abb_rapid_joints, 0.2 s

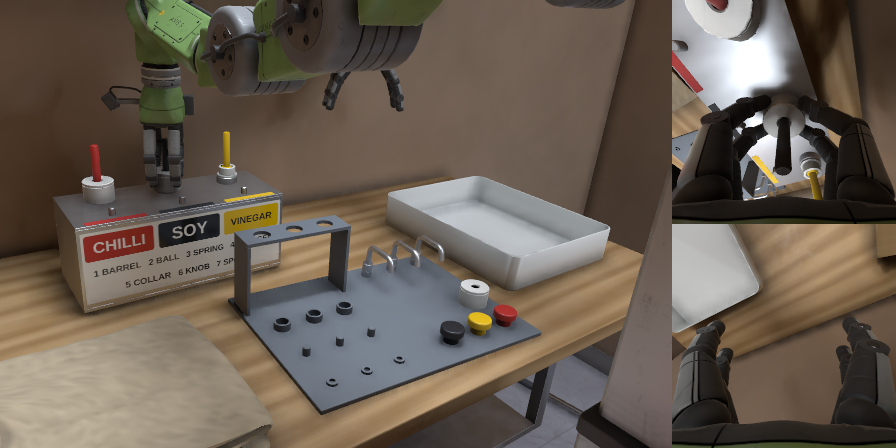R joints 3 71 13 6 145 109 75, 719 -232 257, 0 0 -100, 39 92 0, 126, tips 18 -74 147, 18 74 147, -18 74 147, -18 -74 147. L joints 1 46 14 39 42 -122 -164, 676 208 172, 0 0 -100, 90 -43 0, 28, tips 19 22 145, 18 -22 146, -18 -23 146, -18 23 146. Torso joints 819. Base. Camera -247 536 501, 74 -55 -39, -57 -82 6
T_ROB_R: MoveAbsJ [3.2,71.2,12.9,5.6,145.2,108.9,74.5], vmax, fine, tool0;
T_ROB_R: g_MoveTo 126.1;
T_ROB_R: Set_thumb [18.4,-73.8,146.7];
T_ROB_R: Set_index [18.4,73.7,146.7];
T_ROB_R: Set_middle [-18.4,73.7,146.7];
T_ROB_R: Set_ring [-18.4,-73.7,146.7];
T_ROB_L: MoveAbsJ [0.9,46.2,13.7,39.0,42.3,-122.5,-164.0], vmax, fine, tool0;
T_ROB_L: g_MoveTo 28.3;
T_ROB_L: Set_thumb [18.8,22.3,145.5];
T_ROB_L: Set_index [18.4,-22.0,146.0];
T_ROB_L: Set_middle [-18.4,-22.7,145.7];
T_ROB_L: Set_ring [-18.4,22.6,146.0];
Set_torso [819.0];
Set_base [0.0,0.0,0.0];

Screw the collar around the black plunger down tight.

T_ROB_R: MoveAbsJ [3.3,71.1,13.1,5.5,145.2,108.9,74.5], vmax, fine, tool0;
T_ROB_L: MoveAbsJ [0.9,46.5,13.2,39.2,42.4,-122.6,-168.9], vmax, fine, tool0;
T_ROB_L: g_MoveTo 29.1;
T_ROB_L: Set_thumb [18.8,23.3,145.5];
T_ROB_L: Set_index [18.4,-23.0,146.0];
T_ROB_L: Set_middle [-18.4,-23.7,145.7];
T_ROB_L: Set_ring [-18.4,23.6,146.0];
